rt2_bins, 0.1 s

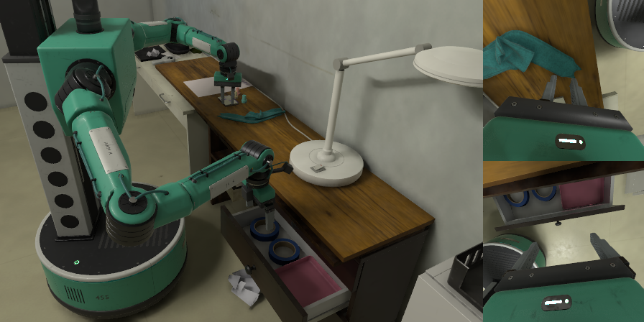R 539 -358 304, 8 4 -100, 40 -92 0, 106. L 482 311 362, -1 0 -100, -99 12 1, 28. Camera 401 -1255 1080, 8 83 -55, 100 -8 2

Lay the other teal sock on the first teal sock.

0 128 128 128 128 128 128 9 124 129 128 129 126 126 189
